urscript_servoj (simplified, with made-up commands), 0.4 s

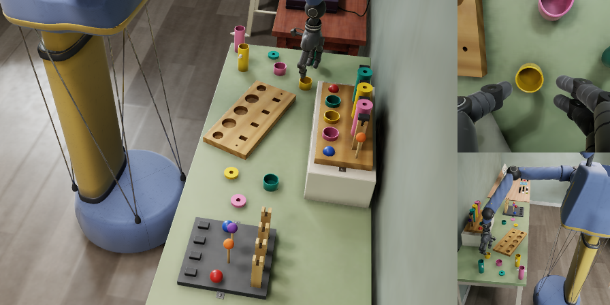R joints 89 -11 -124 71 -58 9 99, 749 246 89, 1 0 -100, 25 97 0, 61, tips 0 -42 176, 15 41 178, -15 41 178. Torso joints 873. Base. Camera 946 -1529 1353, -20 68 -70, 96 29 1
servoj([1.5530, -0.1849, -2.1621, 1.2322, -1.0085, 0.1573, 1.7213])
rq_move(153)
set_thumb([0.000, -0.042, 0.176])
set_index([0.015, 0.041, 0.178])
set_middle([-0.015, 0.041, 0.178])
set_torso([0.873])
set_base([0.000, 0.000, 0.0000])

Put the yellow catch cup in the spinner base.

servoj([1.5228, -0.1800, -2.1754, 1.2163, -0.9942, 0.1399, 1.7060])
rq_move(152)
set_thumb([0.000, -0.043, 0.176])
set_index([0.015, 0.042, 0.178])
set_middle([-0.015, 0.042, 0.178])
